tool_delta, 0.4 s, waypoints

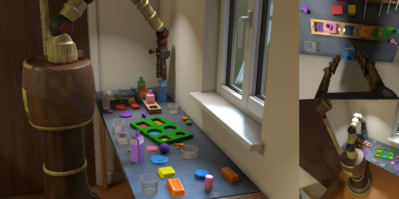R 79 677 2512, 0 100 0, -38 0 92, 63. Camera 1633, 0 32 95, 100 0 0

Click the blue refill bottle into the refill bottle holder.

R499501543499500500473
